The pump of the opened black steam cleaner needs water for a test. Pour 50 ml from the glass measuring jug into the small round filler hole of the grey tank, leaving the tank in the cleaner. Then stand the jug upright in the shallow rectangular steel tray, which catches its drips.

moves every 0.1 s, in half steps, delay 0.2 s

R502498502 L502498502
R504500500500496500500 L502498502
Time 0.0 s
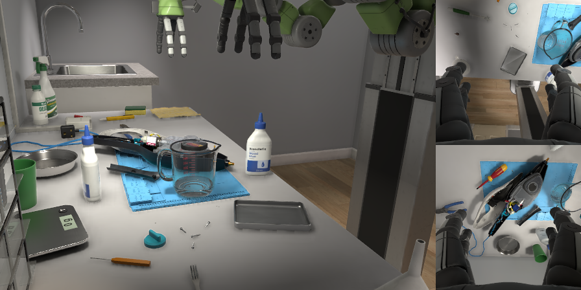C517 R465515532500600500536500407126t518426647i518574647m482574647r482426647e534477558 L512507423500600500464500593126t518574647i518426647m482426647r482574647e576472458

R506502496500490502500 L504498500
R510508488500480502500e500518492 L506498498498500502500e496500498
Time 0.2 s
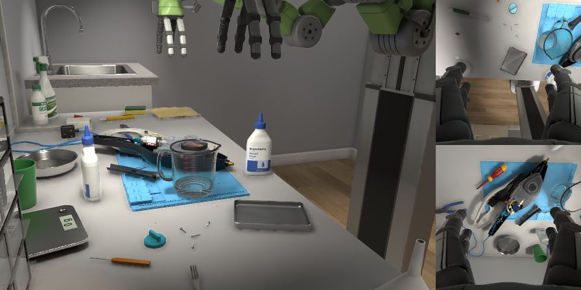C517 R465515532500600500536500407126t518426647i518574647m482574647r482426647e534477558 L512507423500600500464500593126t518574647i518426647m482426647r482574647e576472458

R511512478498468502500 L506498498498502504500
R515520470498456504500 L508498496496502506500
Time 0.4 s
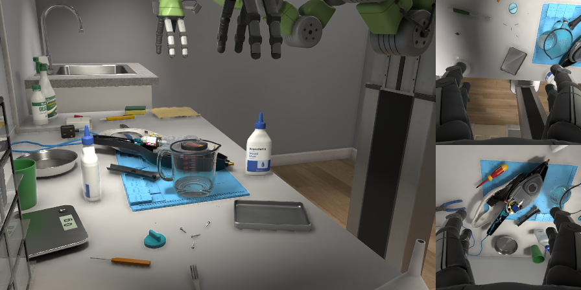C517 R466516532499600500540500409126t518426647i518574647m482574647r482426647e535478558 L512507423500600499464500593126t518574647i518426647m482426647r482574647e576472458

R519522461498444506500 L510498492496504508500
R523526457500436506500 L512500488496504508500
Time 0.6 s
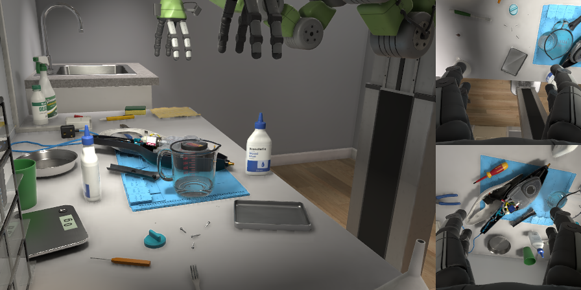C517 R467517529499600499552500415126t518426647i518574647m482574647r482426647e535480557 L512507422498600499465501594126t518574647i518426647m482426647r482574647e576473458

R523528453500432506500 L514500484494504508500
R523528453500430508500 L515498480494506510500
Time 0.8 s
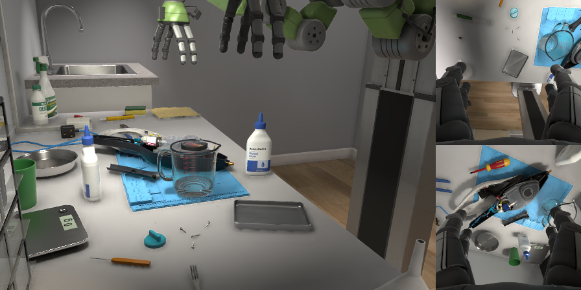C517 R468520524497600498569501428126t518426647i518574647m482574647r482426647e537482555 L513507421495600497466501594126t518574647i518426647m482426647r482574647e578475458

R523530453502430508500 L519498473494508510500
R523530453502432508500e510510488 L523500467494510510500e520524489
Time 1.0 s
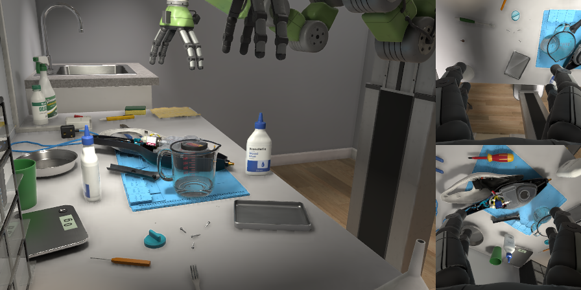C517 R470523519495600498585503447126t518426647i518574647m482574647r482426647e539485554 L514507419492600495467502595126t518574647i518426647m482426647r482574647e579477458

R521528455502432508500e510500492 L527500461492512512500e522524487
R521528455504432510500 L529498455494514510500
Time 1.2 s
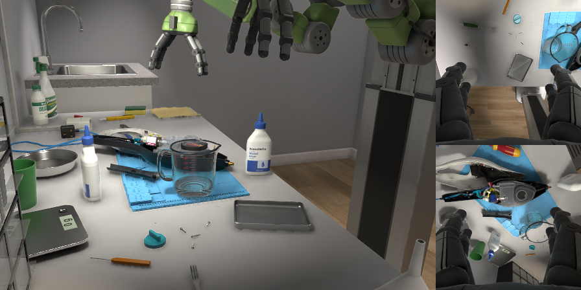C517 R473526514493600497595506470126t518426647i518574647m482574647r482426647e542487552 L516507416488599493470503595126t518574647i518426647m482426647r482574647e581480457

R523528453504432510500 L529498453496516508500
R523528453504432510500 L529498453498516504500
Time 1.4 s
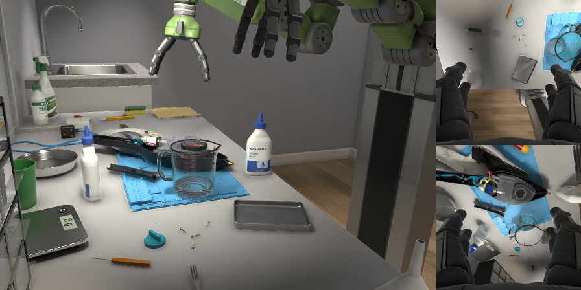C517 R474530510491600496599509495126t518426647i518574647m482574647r482426647e544487551 L519507412483598492475504597126t518574647i518426647m482426647r482574647e584482456

R521530455504430508500 L529500453500514502500
R521530455506432510500 L525498457502512500500
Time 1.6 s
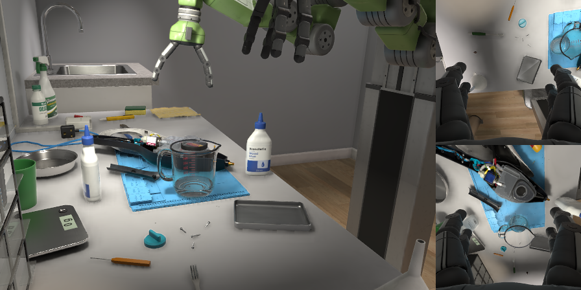C517 R477532504488599496597512519126t518426647i518574647m482574647r482426647e546489549 L521507406480598492481504598126t518574647i518426647m482426647r482574647e586484454

R521528455508432510500 L523498461502512498500
R523528455508432510500 L521498465502510498500
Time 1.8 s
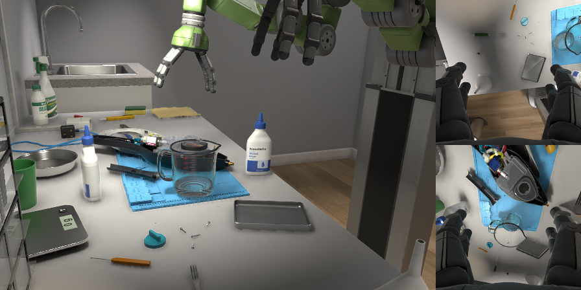C517 R479536499487599495589514544126t518426647i518574647m482574647r482426647e548490548 L524507401480598493485504599126t518574647i518426647m482426647r482574647e587484451

R521528457508432510500 L519496469502510498500
R521528455508432510500 L517498476502508498500
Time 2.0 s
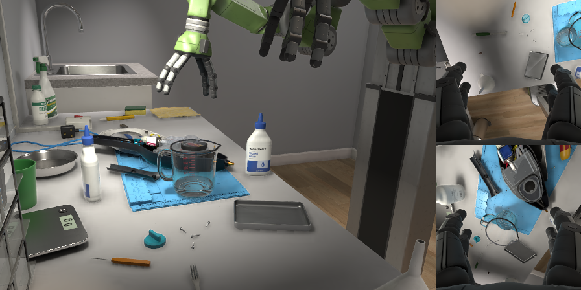C517 R481539494484599494575515565126t518426647i518574647m482574647r482426647e550492546 L526507397480598495490503599126t518574647i518426647m482426647r482574647e587483448

R521528455508432512500 L515498480502508498500
R521530455510434512500 L514498484502506498500
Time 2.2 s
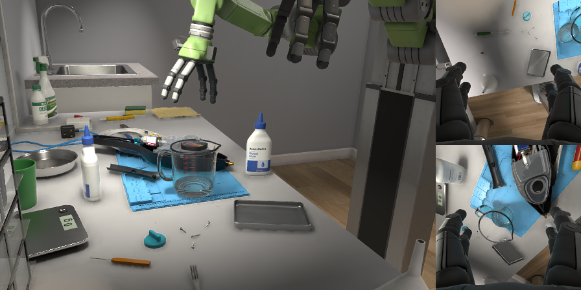C517 R483542490482598493556515581126t518426647i518574647m482574647r482426647e551493544 L528507394481598497493502600126t518574647i518426647m482426647r482574647e588481446

R523530457510434512500 L510496488502504498500
R521528457512434512500 L508498492
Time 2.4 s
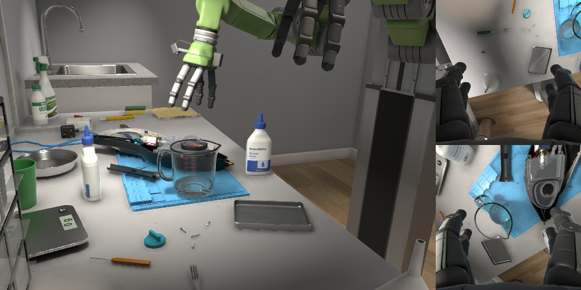C517 R485545484480598492534514593126t518426647i518574647m482574647r482426647e553494543 L530507391482598498496501600126t518574647i518426647m482426647r482574647e588480444

R521528457512434512500 L506498496500502500500
R519524461510442510500 L504498500500502500500
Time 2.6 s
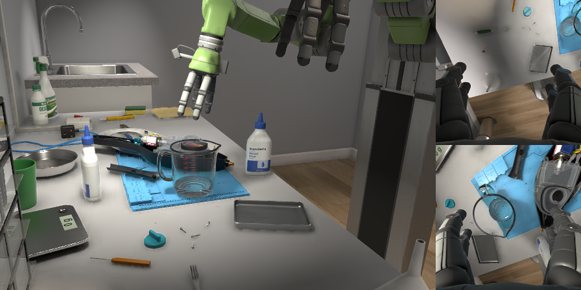C517 R487548480478597492510511599126t518426647i518574647m482574647r482426647e554495541 L530507390482598499497500600126t518574647i518426647m482426647r482574647e588479443

R515518470508452508500
R511512478506466506500
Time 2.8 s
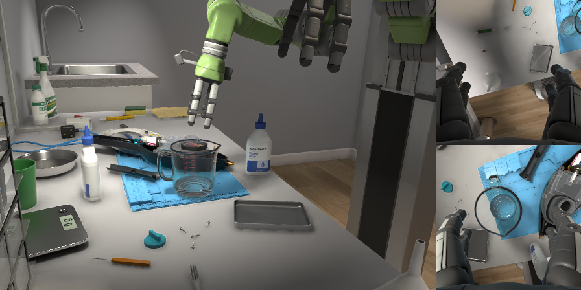C517 R489551475476597491486506599126t518426647i518574647m482574647r482426647e555496539 L531507389482598500498500600126t518574647i518426647m482426647r482574647e588479442

R508510488504478504500
R506504494502488504500
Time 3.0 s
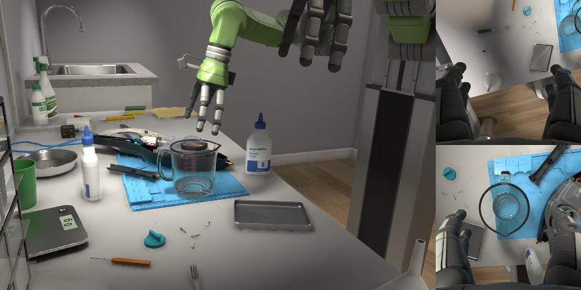C517 R490553471475596490471502596126t518426647i518574647m482574647r482426647e556496537 L531507389482598500498500600126t518574647i518426647m482426647r482574647e588479442

hold
hold
